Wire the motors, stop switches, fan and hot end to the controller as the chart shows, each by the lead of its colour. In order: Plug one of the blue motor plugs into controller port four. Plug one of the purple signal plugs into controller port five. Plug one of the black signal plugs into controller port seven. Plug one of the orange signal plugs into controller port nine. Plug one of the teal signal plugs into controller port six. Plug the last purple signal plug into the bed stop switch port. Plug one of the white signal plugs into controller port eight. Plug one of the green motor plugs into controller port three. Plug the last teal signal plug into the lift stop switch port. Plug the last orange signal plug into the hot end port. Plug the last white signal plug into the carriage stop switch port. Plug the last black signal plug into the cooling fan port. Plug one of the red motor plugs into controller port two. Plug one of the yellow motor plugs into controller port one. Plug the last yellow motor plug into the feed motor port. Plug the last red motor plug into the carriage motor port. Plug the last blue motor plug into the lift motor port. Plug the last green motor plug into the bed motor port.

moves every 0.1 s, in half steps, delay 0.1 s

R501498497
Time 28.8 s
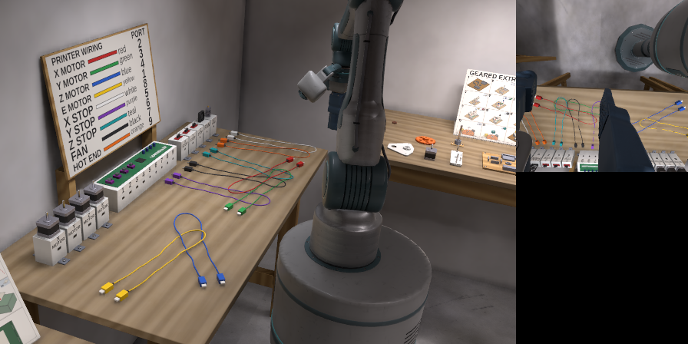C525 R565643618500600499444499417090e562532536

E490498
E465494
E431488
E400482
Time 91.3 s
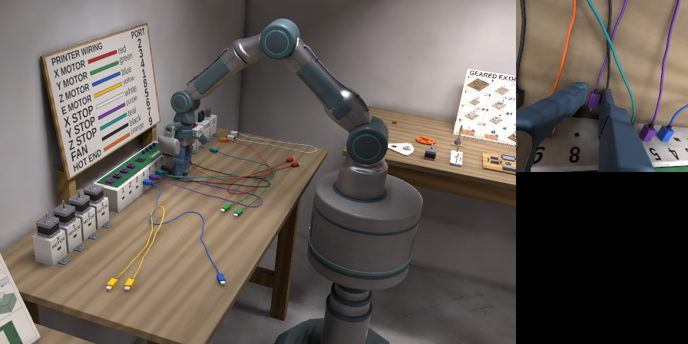C525 R449714667494599484463483409024e525589660

hold
R500504500
R502512499500500500489
R503510503
R504504505
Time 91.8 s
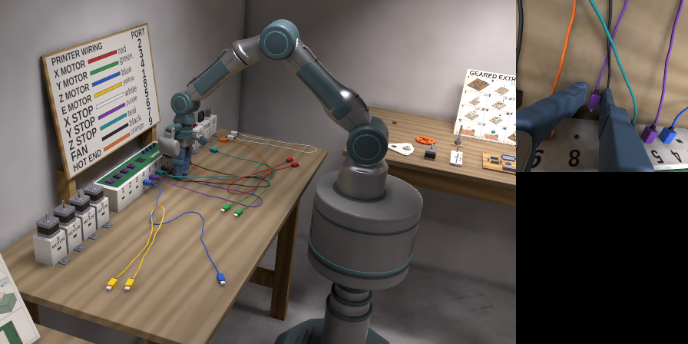C525 R449715667494599484463483409024e524590660

hold
hold
hold
hold
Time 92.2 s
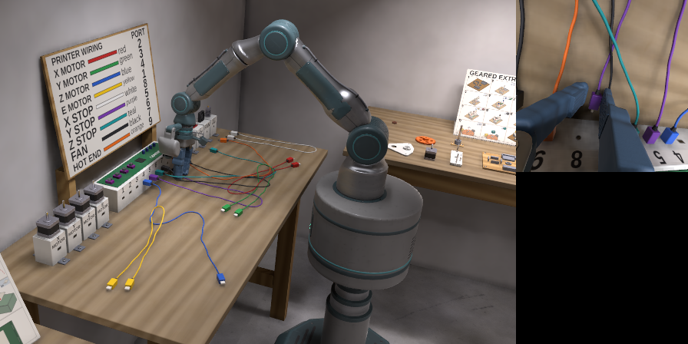C525 R449715668494599484463483409019e524590661

R504500500500500500485
hold
hold
hold
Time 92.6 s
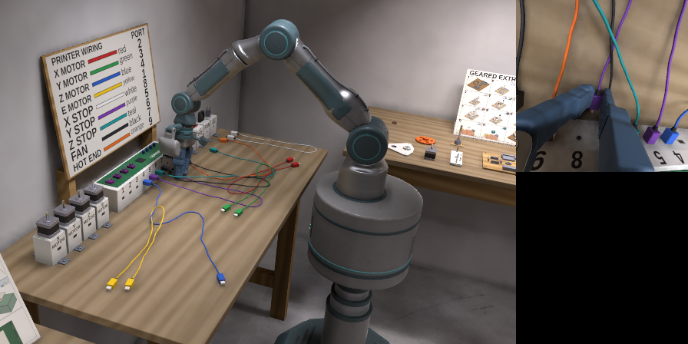C525 R449716668493599484463483409014e524590661

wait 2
R509480501
R513456506
R518434512
R523426521
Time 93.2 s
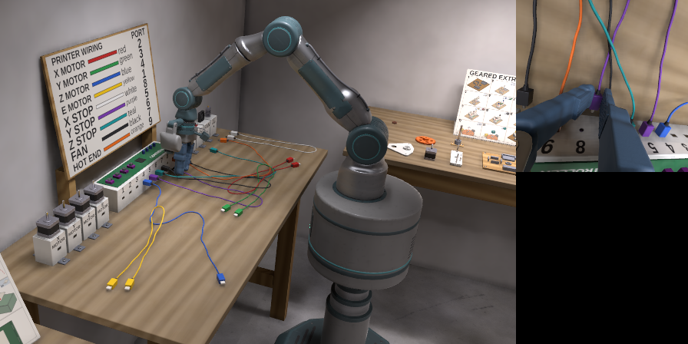C525 R450710669493599484463483409014e527587660

R529438546
R534458575498498501500
R537480593
R538492597500498500500
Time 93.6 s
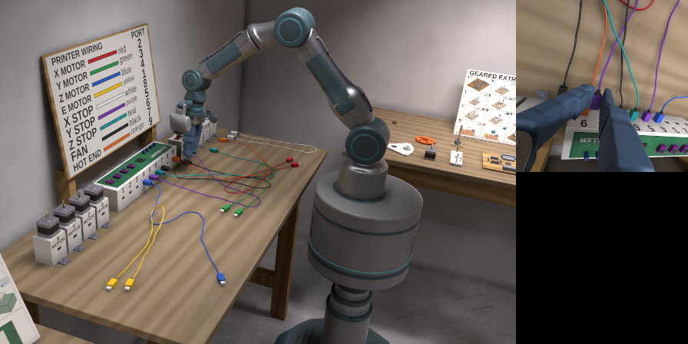C525 R456698681493598483464482408014e535581664

R536498598499496498500
R535498598
R536500596500498500500
R530502593501498502500
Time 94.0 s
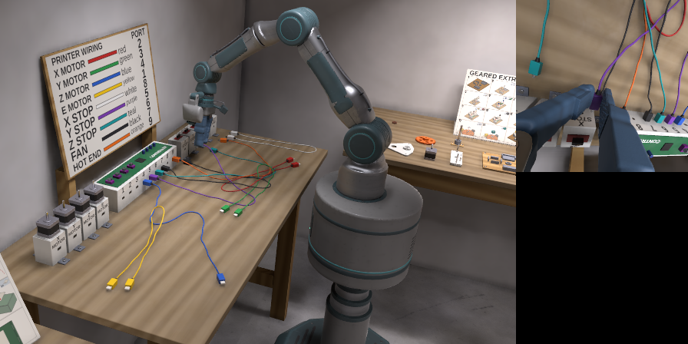C525 R464698702493598481466480408014e538582674

R518516579500498500500
R503532561
R490538538
R486532520
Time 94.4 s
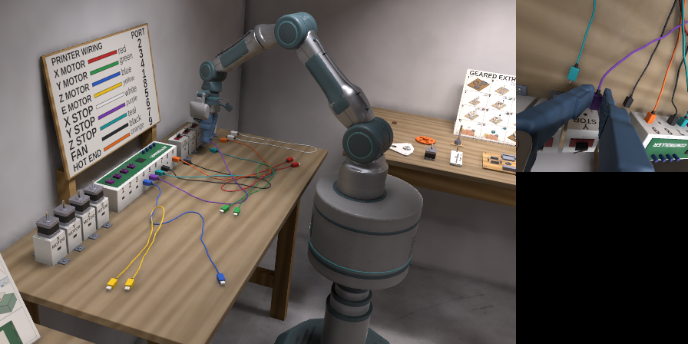C525 R466703718494598480467479408014e537587684

R490518508
hold
hold
hold
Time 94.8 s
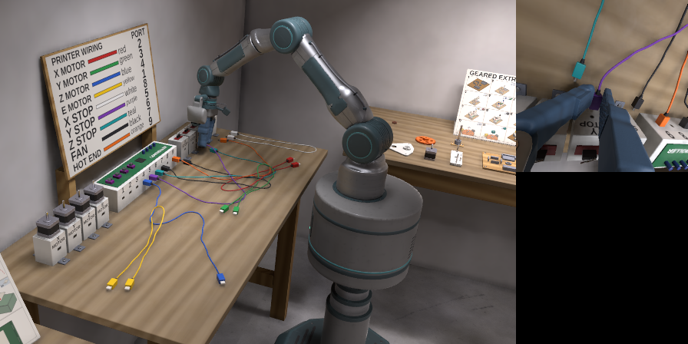C525 R464707720493598481467480408014e535591687

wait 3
R501496496
hold
hold
R501498497
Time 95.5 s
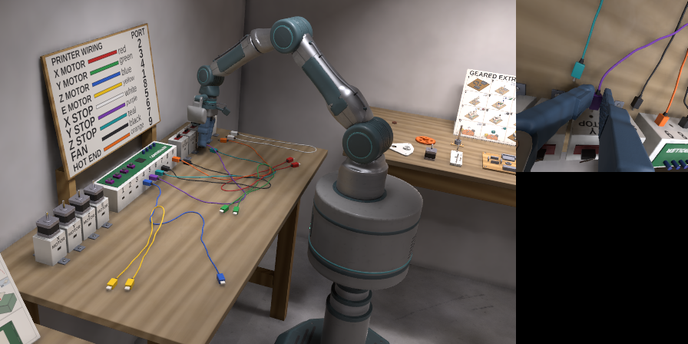C525 R464707720493598481467480408014e535591686

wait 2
R496500499
R489502500500498500500
R485500501
R484498503
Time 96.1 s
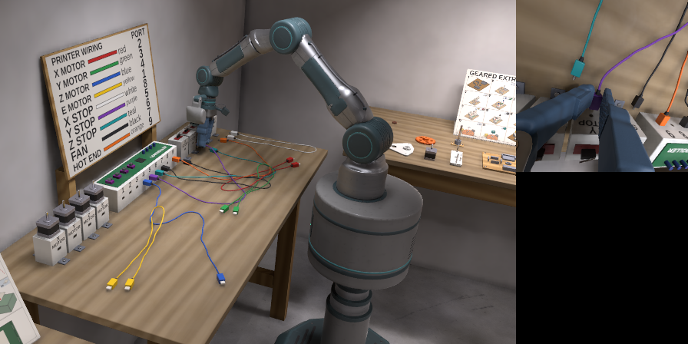C525 R463708720494598481467480408014e534592687

R484498503
R482498504
R479498505
R475498507
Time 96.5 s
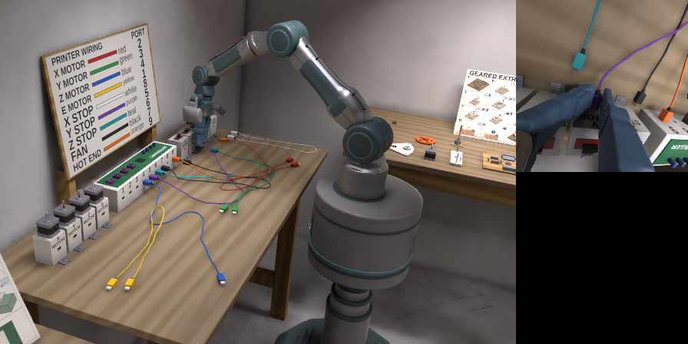C525 R460708721494598481468480408014e532595688

hold
R483500506501500504500
hold
hold
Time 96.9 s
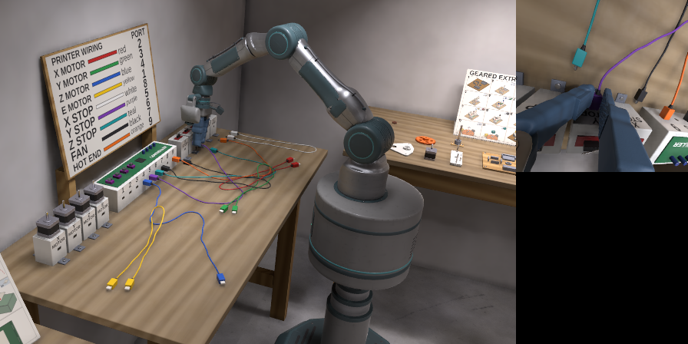C525 R459708721495598480467480408014e530597688

R492498501
R499498498501498504510
R499498498501498504505
R499498498501500502500
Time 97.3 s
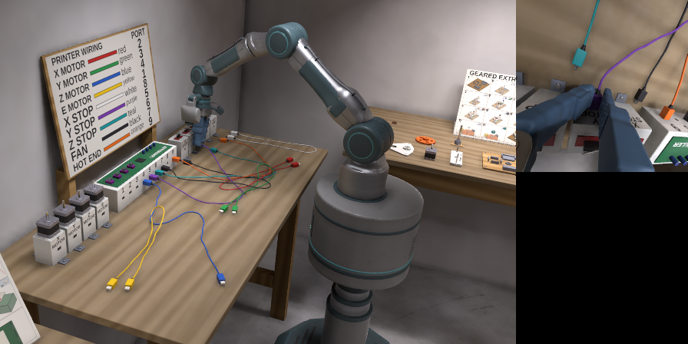C525 R459708721494598480467480408014e531596688

hold
R504494499
R506482500
R508468499501500502503
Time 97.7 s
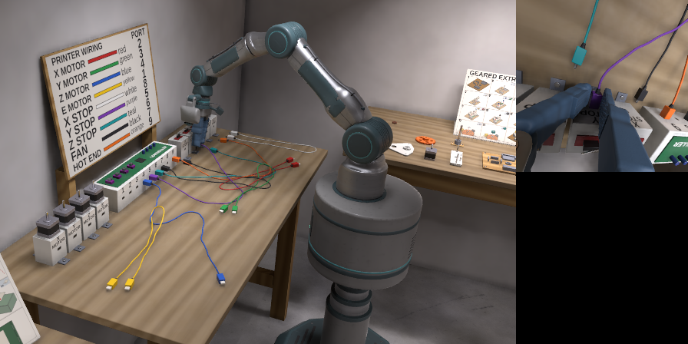C525 R458708721494598480467480408019e531596688

R518460496
R527458499500500500506
R540468522502498499500
R551482548502496499500
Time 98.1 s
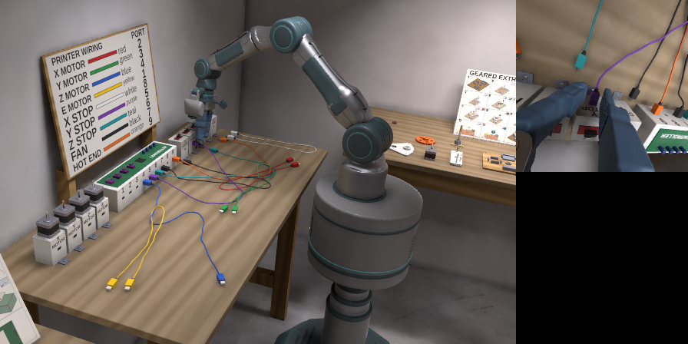C525 R462700721493598481467479408025e535590686

R558492569501494497500
R558494580501494497505
R558498584502494499500
R559498582502494499500
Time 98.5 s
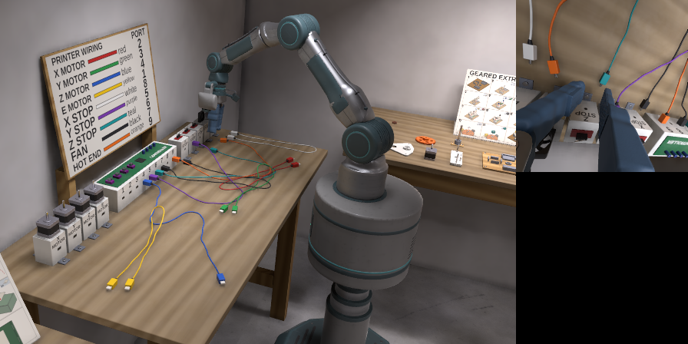C525 R473698735494598481471481406030e541589692

R558500583504494499500
R555502578504494499500
R550508569
R541512556502496500503
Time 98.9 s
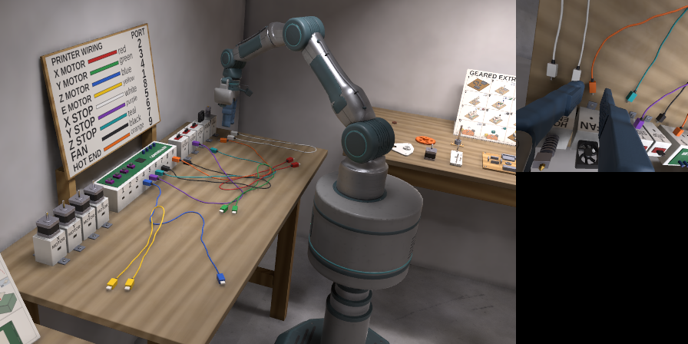C525 R485699754495598482476482405030e546593701

R524508529502498500503
hold
hold
hold
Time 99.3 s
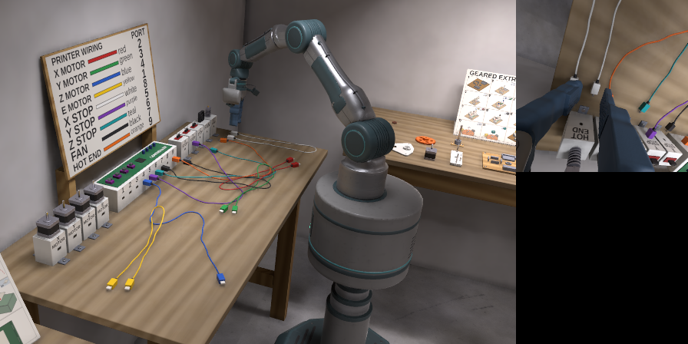C525 R491701762495598483477482404033e548595705

hold
R501518494502500500493
R499540488502502500491
R497548488
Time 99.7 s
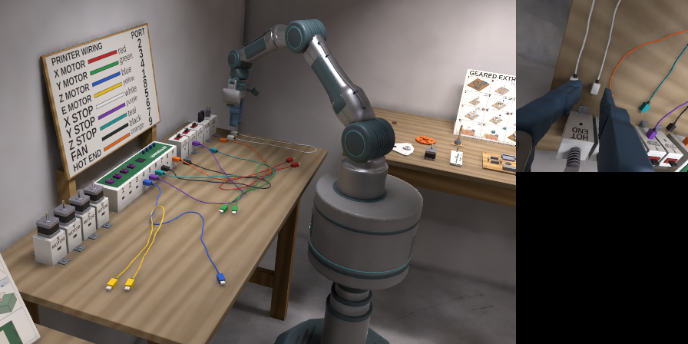C525 R491702761496599484477483404033e547596705

R498542490
R500534494500500500500
R501526496
R501520498
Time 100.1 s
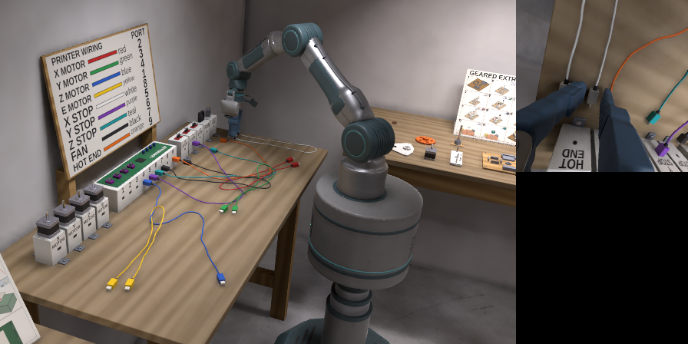C525 R490712760496599484476483404024e545599707

R502518500500500500488
R500510502
R503502503
R503502503500500500492
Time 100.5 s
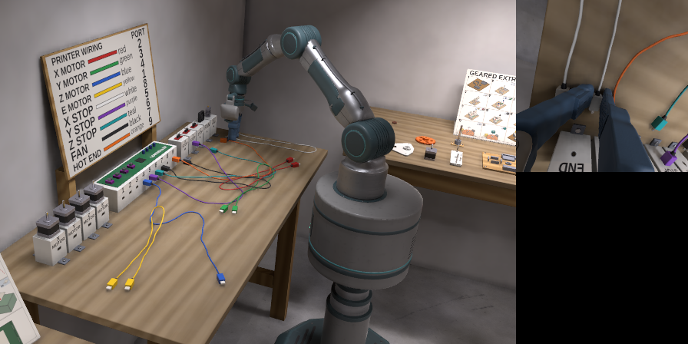C525 R490716760496599483476483404015e544601708

R502502501500500500492
R502502501502500500493
hold
hold
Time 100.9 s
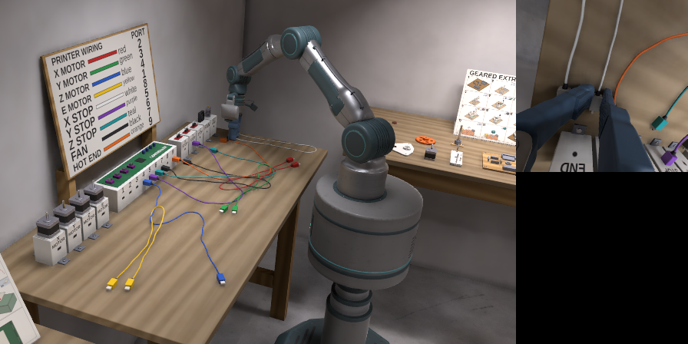C525 R490716760496599483476483404014e544601708

hold
hold
hold
R499478496500502500500
R498452490
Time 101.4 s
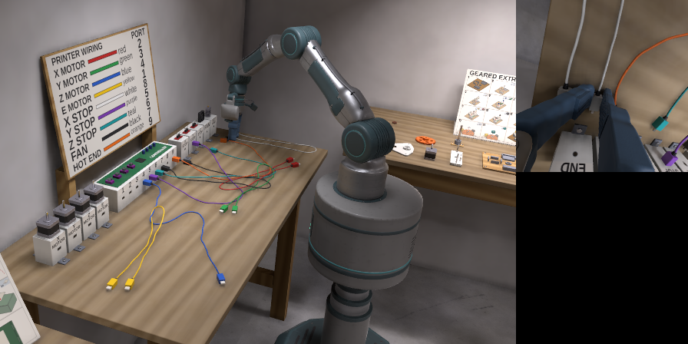C525 R490716760496599483476483404014e544601708

R493424479
R489418464
R475436436500502500500
R465462412498504500500
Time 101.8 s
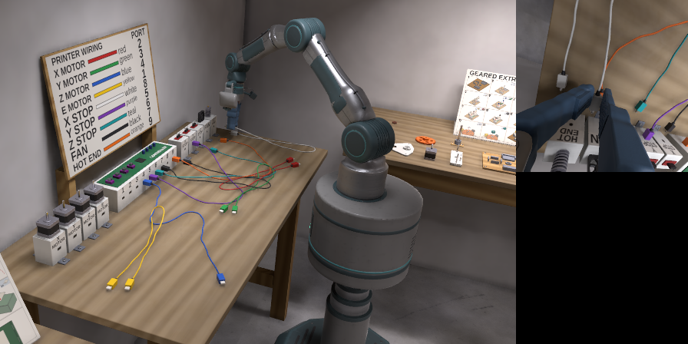C525 R488701755496599484475483405014e547594703

R457482400
R457494396498502501500
R456498394498502501500
R458496393496502501500
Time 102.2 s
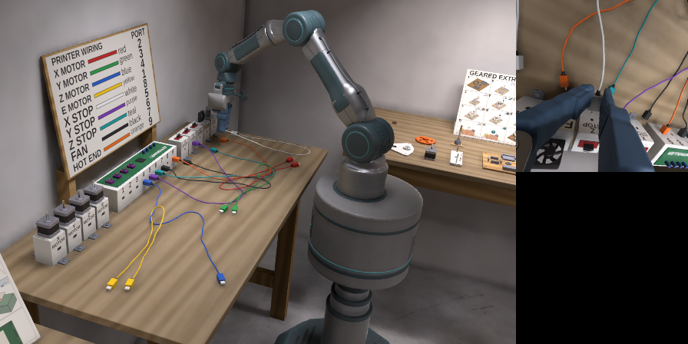C525 R479699733495599483473483405014e544586691

R458496396496504501500
R457498396
R458498396499502502500
R457496394499502502500
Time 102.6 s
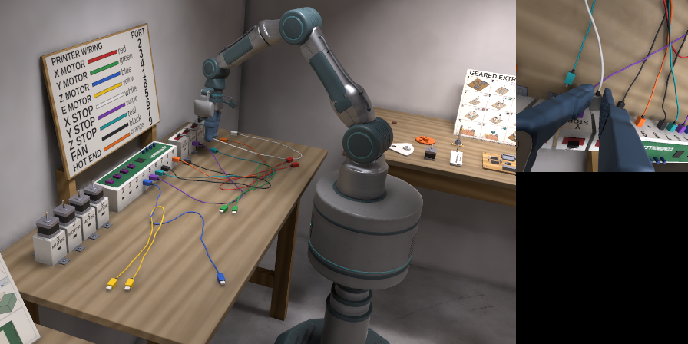C525 R469698711495598482471482406014e541583681

R457496394498504501500
R457498396498504501500
R458500396496502501500
R458502400496502501500
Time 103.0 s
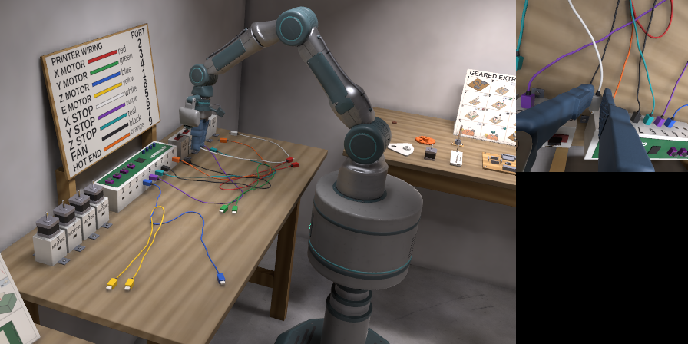C525 R460698688494598482469481407014e537581670

R456516420
R455532443499502503500
R462540471
R473536490
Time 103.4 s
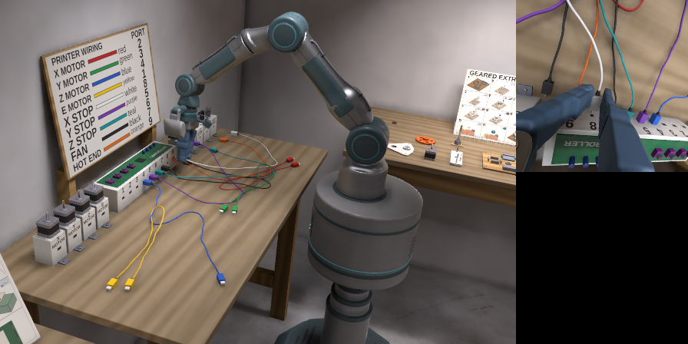C525 R450704673494598481467480408014e530584663

R487520500
hold
R503496501
hold
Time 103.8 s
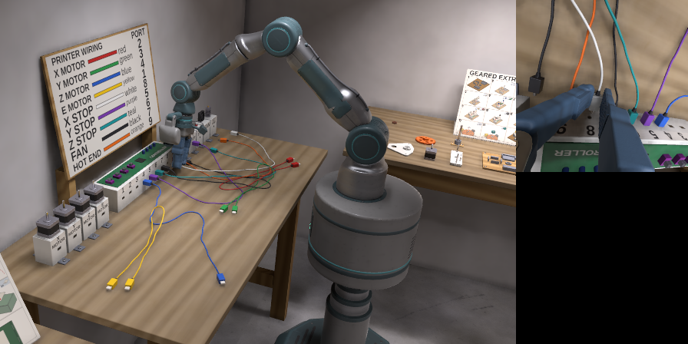C525 R447708672493598481467480408014e526588663

hold
hold
R503498501
hold
R503498501
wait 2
R499500503
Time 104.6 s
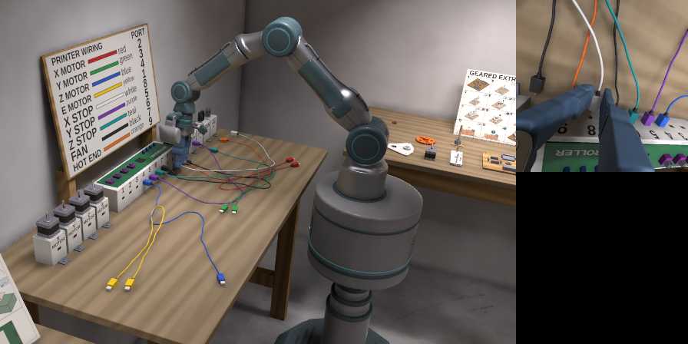C525 R447708672493598481467480408014e526588663

R493500505
R487500505
R485498505
R485500505
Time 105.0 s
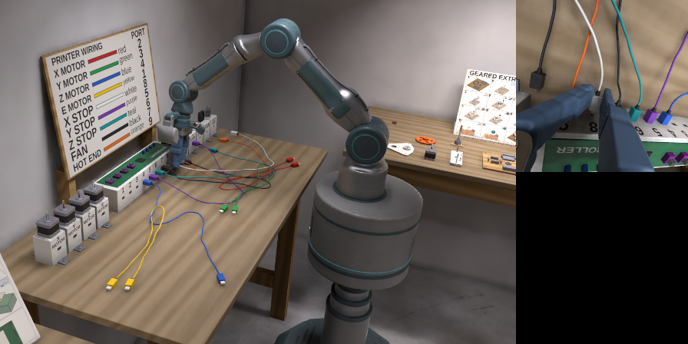C525 R445708673493598481467480408014e525590664

R484498508
R480500509
R474500511
R476500510
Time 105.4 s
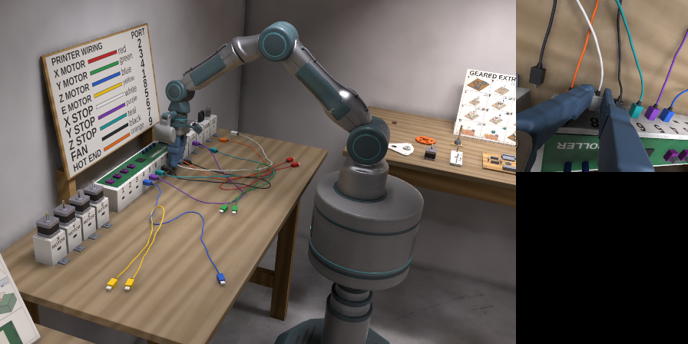C525 R443708674494598481467480408014e523592664

hold
hold
R493500505
R501498502501500504510
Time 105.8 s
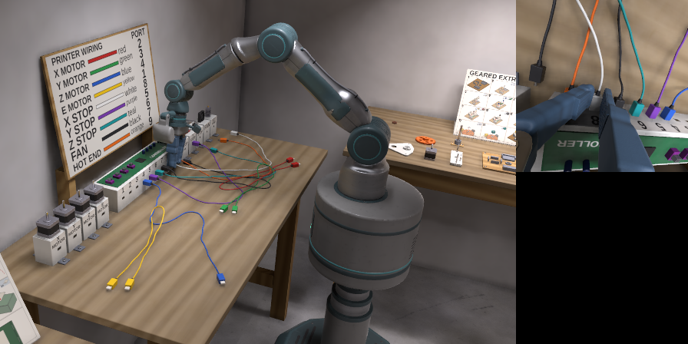C525 R443708674495598481467480408014e522593665

R503498501501500502504
hold
hold
R503496503
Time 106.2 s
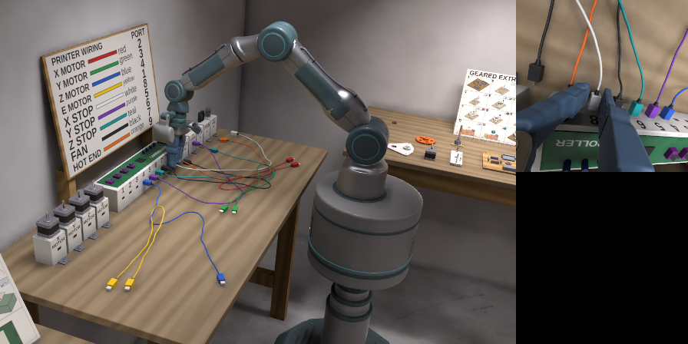C525 R442708674494598481467480408018e523592664

R505484502
R510468503501500502504
R519456500
R529454492500496500506
